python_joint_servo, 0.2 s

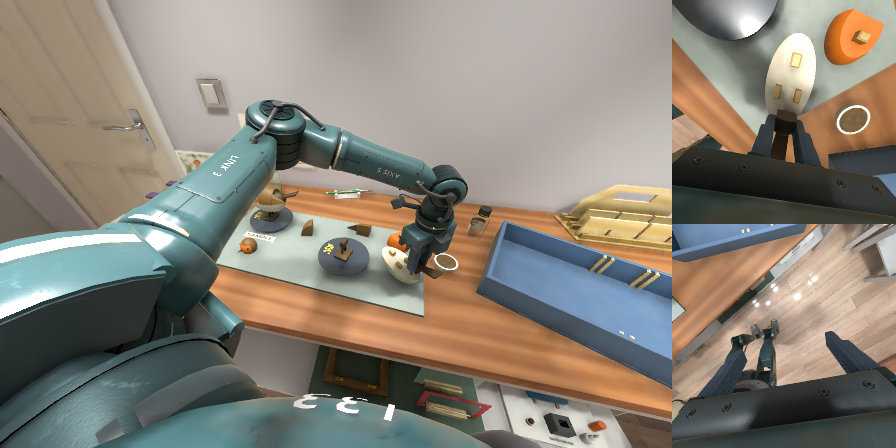R joints -17 119 41 111 -56 98 -142, 354 -325 319, 0 0 -100, 0 -100 0, 110. L joints 102 24 -113 88 -78 73 124, 500 105 85, 0 1 -100, 90 -43 0, 25. Torso joints 465. Base. Head 36 39. Camera 99 51 490, 63 46 -62, 59 -81 0
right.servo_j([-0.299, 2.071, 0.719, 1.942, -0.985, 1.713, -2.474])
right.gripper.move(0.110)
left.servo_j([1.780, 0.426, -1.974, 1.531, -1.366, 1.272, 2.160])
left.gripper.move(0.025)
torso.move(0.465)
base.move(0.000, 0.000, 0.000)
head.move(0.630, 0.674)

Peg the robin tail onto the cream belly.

left.servo_j([1.779, 0.428, -1.973, 1.538, -1.365, 1.271, 2.165])
left.gripper.move(0.000)
